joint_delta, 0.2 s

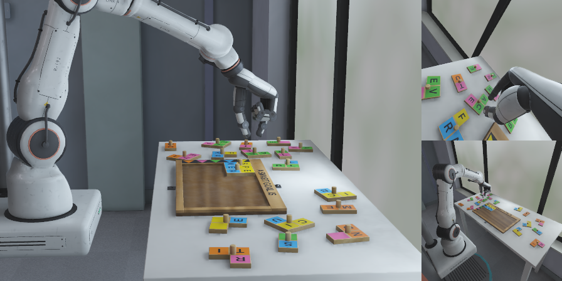R joints -28 11 103 -16 34 3, 615 305 81, 0 1 -100, 93 37 0, 7, tips 22 46 177, 22 87 178, 9 62 105, -14 57 94, -30 56 84. Torso joints 304. Base. Camera 384 -1474 448, 6 97 -22, 100 -6 0

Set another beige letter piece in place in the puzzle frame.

R471527483398502650499t500500500i500500500m500500500r500500500l500500500 B500500500
